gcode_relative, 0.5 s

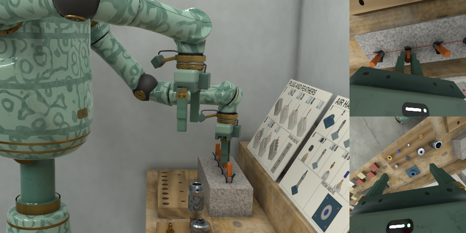R 471 -131 344, 0 0 -100, 0 100 0, 110. L 490 328 142, 0 0 -100, 8 100 0, 16. Base. Camera 722 -1196 548, -25 95 -17, 96 26 3

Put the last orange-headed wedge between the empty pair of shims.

T2 G91 G1 X-0.4 Y-0.1 Z-3.2 A-0.1 B0.2 C0.0 S44.8
